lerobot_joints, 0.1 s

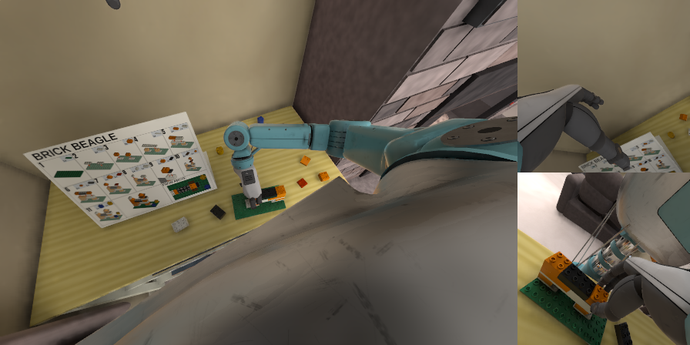R joints 45 30 -64 99 83 -99 -101, 301 -125 800, 0 1 -100, -95 31 0, 25, tips 14 25 124, 24 66 125, 6 66 125. L joints 103 -9 -44 67 37 -115 50, 542 -31 1264, 0 0 -100, -100 0 0, 96, tips 15 12 123, 21 -106 124, 4 -106 125. Torso joints 320. Base. Camera 118 -33 1357, 40 -25 -88, -53 -85 0
{"right_j1.pos": 44.6, "right_j2.pos": 30.2, "right_j3.pos": -64.4, "right_j4.pos": 98.8, "right_j5.pos": 83.0, "right_j6.pos": -98.7, "right_j7.pos": -101.0, "right_grip.pos": 26, "right_thumb_x.pos": 14.3, "right_thumb_y.pos": 25.4, "right_thumb_z.pos": 124.2, "right_index_x.pos": 24.1, "right_index_y.pos": 65.6, "right_index_z.pos": 125.3, "right_middle_x.pos": 5.6, "right_middle_y.pos": 66.0, "right_middle_z.pos": 125.3, "left_j1.pos": 102.9, "left_j2.pos": -8.8, "left_j3.pos": -44.2, "left_j4.pos": 67.5, "left_j5.pos": 37.0, "left_j6.pos": -115.2, "left_j7.pos": 50.3, "left_grip.pos": 100, "left_thumb_x.pos": 15.2, "left_thumb_y.pos": 12.0, "left_thumb_z.pos": 123.1, "left_index_x.pos": 21.2, "left_index_y.pos": -105.7, "left_index_z.pos": 124.2, "left_middle_x.pos": 4.1, "left_middle_y.pos": -106.2, "left_middle_z.pos": 125.3, "t1.pos": 320.4, "forward.pos": 0.0, "left.pos": 0.0, "turn_left.pos": 0.0}

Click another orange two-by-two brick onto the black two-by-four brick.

{"right_j1.pos": 44.1, "right_j2.pos": 30.3, "right_j3.pos": -64.4, "right_j4.pos": 98.1, "right_j5.pos": 82.6, "right_j6.pos": -97.9, "right_j7.pos": -101.2, "right_grip.pos": 11, "right_thumb_x.pos": 16.6, "right_thumb_y.pos": 53.8, "right_thumb_z.pos": 114.2, "right_index_x.pos": 22.2, "right_index_y.pos": 50.9, "right_index_z.pos": 120.4, "right_middle_x.pos": 5.1, "right_middle_y.pos": 52.0, "right_middle_z.pos": 120.2, "left_j1.pos": 102.9, "left_j2.pos": -8.8, "left_j3.pos": -44.2, "left_j4.pos": 67.3, "left_j5.pos": 37.0, "left_j6.pos": -115.1, "left_j7.pos": 50.2, "left_grip.pos": 100, "left_thumb_x.pos": 15.2, "left_thumb_y.pos": 12.0, "left_thumb_z.pos": 123.1, "left_index_x.pos": 21.2, "left_index_y.pos": -105.7, "left_index_z.pos": 124.2, "left_middle_x.pos": 4.1, "left_middle_y.pos": -106.2, "left_middle_z.pos": 125.3, "t1.pos": 320.2, "forward.pos": 0.0, "left.pos": 0.0, "turn_left.pos": 0.0}
